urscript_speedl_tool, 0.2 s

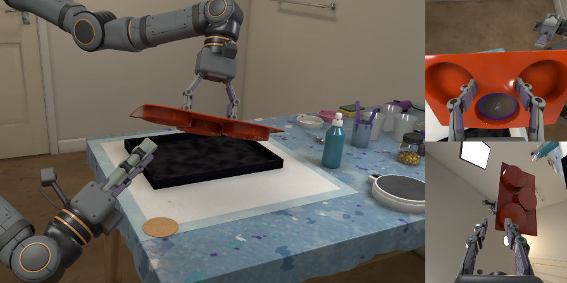R -104 291 663, 56 -48 68, -22 71 67, 36. L 3 279 812, -11 89 -44, -96 -21 -19, 75. Camera 531, 2 37 93, 100 -5 0

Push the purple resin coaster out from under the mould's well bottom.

speedl(in_tool([0.007, -0.069, 0.042, 0.63, 0.05, 0.30]), a=5) # right
rq_move(212) # right
speedl(in_tool([0.194, 0.138, -0.015, -0.13, 0.07, 0.19]), a=5) # left
rq_move(98) # left
